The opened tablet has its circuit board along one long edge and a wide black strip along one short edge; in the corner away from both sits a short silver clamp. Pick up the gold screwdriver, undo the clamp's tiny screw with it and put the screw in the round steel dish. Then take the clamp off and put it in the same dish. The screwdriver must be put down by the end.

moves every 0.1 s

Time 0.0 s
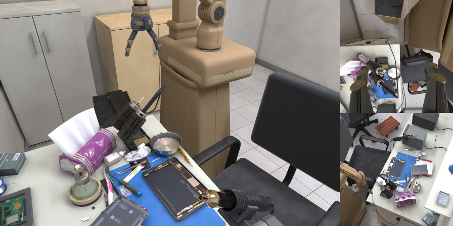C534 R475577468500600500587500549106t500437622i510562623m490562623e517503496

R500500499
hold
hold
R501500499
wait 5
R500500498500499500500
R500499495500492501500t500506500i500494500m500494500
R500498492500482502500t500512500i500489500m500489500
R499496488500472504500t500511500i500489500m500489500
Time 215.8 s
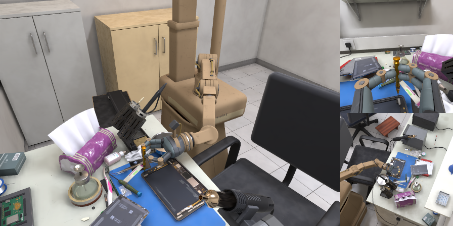C534 R480625380410499456456500590002t500493607i510509610m490509610e536611455

R500500500500500500500
hold
hold
hold
R499501500
R499502500
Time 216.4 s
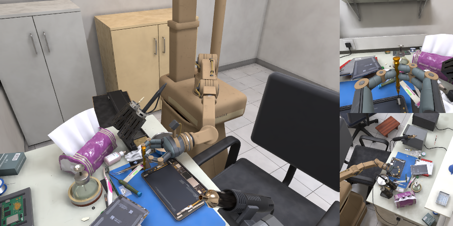C534 R480625380410499456456500590002t500493607i510509610m490509610e536612456

R500503500
hold
hold
hold
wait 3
R499501499500495500500
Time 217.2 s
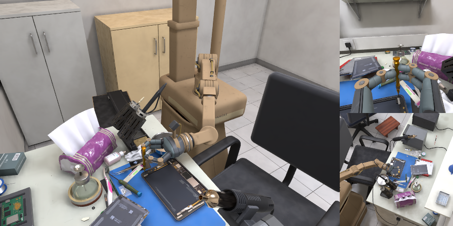C534 R480626380410499456456500590002t500493607i510509610m490509610e536612456

R499501500500490500500
R499501501500486500500
R499501500500483500500
R498501501501481500500
R499501501501481500500
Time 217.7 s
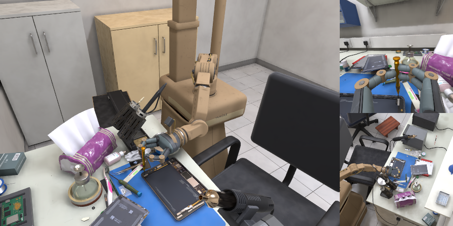C534 R480626379423498436436500577002t500493607i510509610m490509610e531594458

R499501500500481499500
R499501500500481499500
R499501500501481500500
R499501500500482500500
R499502500500484500500
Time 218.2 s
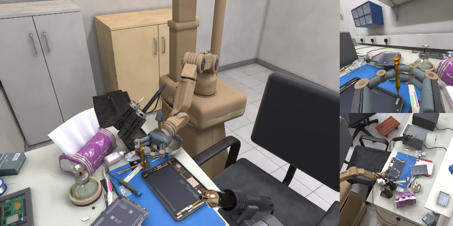C534 R480626380454499411411501546002t500493607i510509610m490509610e521588463

R500502500500487500500
hold
R500502499501498501500
hold
R500502498500500500500
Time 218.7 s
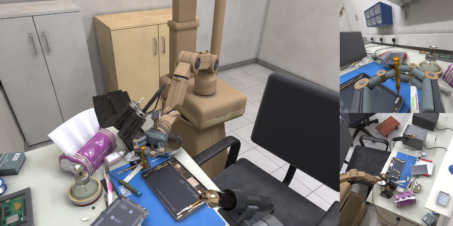C534 R480626380465499406406500535002t500493607i510509610m490509610e517588465

hold
hold
hold
hold
hold
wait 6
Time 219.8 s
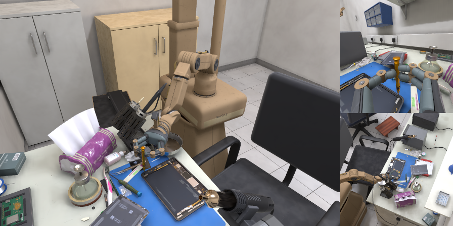C534 R480626380465499406406500535002t500493607i510509610m490509610e517588465

R500499499
R500497499500502500500
R500496498500508501500
R501497498500515501500
R502498498499523500500
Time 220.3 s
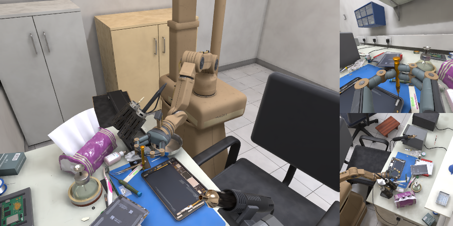C534 R480625379454499411411500546002t500493607i510509610m490509610e521587464

R502499498499529500500
R502500498500531501500
R502501499501530500500
R502502499501524500500
R502502499500518500500
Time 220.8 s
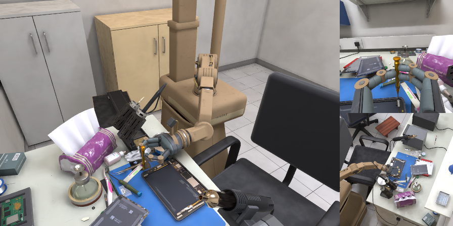C534 R480625379414499449449500586002t500493607i510509610m490509610e534600456

R502501500500512500500
R501501500500506500500
R500501500
hold
hold
hold
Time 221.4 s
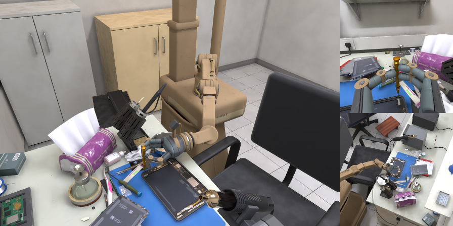C534 R480625380410499456456500590002t500493607i510509610m490509610e536612456

R500501500
R500503500
R500503500
hold
hold
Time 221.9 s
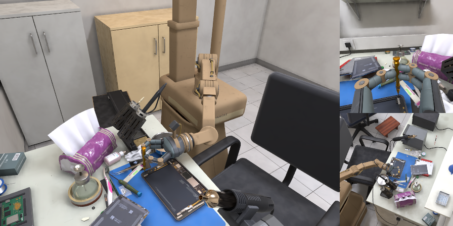C534 R480626380410498456456500590002t500493607i510509610m490509610e536612456

R499501499500495500500
R499501499500490500500
R499501501500485499500
R499501501500482499500
R499501501500482500500
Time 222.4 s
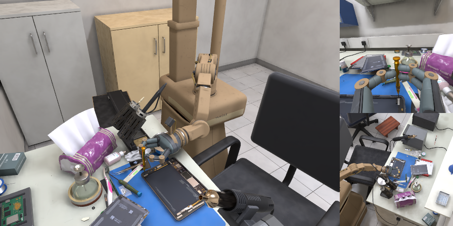C534 R480626380424498436436500576002t500493607i510509610m490509610e532596457

R499501500501482500500
R499501500501481500500
R498501501500481500500
R498501500500481500500
R499501500500481500500
